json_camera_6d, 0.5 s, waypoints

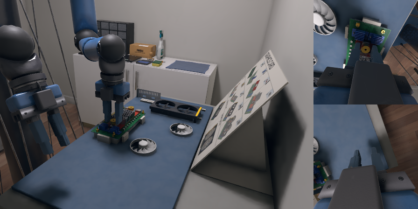R -220 87 473, 33 93 13, -56 30 -77, 28. L -141 44 708, -6 91 40, -95 -18 26, 29. Base. Camera 1253, 6 -91 -41
{"right": {"position": [-0.220, 0.087, 0.473], "rotation": [0.760, -0.182, -0.624, -0.559, 0.305, -0.771], "gripper": 0.028}, "left": {"position": [-0.141, 0.044, 0.708], "rotation": [-0.310, 0.366, -0.877, -0.949, -0.176, 0.262], "gripper": 0.029}, "base": [0.000, 0.000, 0.000]}

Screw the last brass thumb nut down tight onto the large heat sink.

{"right": {"position": [-0.220, 0.087, 0.473], "rotation": [0.760, -0.182, -0.624, -0.559, 0.305, -0.771], "gripper": 0.028}, "left": {"position": [-0.141, 0.041, 0.707], "rotation": [0.577, 0.362, -0.732, -0.814, 0.192, -0.548], "gripper": 0.029}, "base": [0.000, 0.000, 0.000]}
